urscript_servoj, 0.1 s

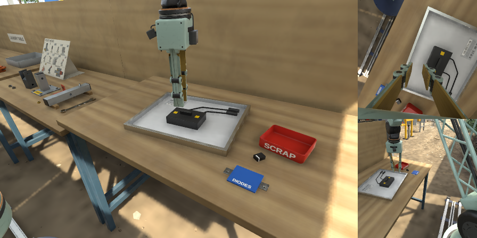R joints 36 36 103 -2 41 33, 643 -450 160, -2 -1 -100, 93 38 -2, 34. Torso joints 152. Camera 131 -851 457, 67 54 -51, 60 -80 -7
servoj([0.6249, 0.6369, 1.7941, -0.0283, 0.7214, 0.5791])
rq_move(205)
set_torso([0.152])

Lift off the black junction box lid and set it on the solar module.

servoj([0.5700, 0.6701, 1.7402, -0.0060, 0.7305, 0.7569])
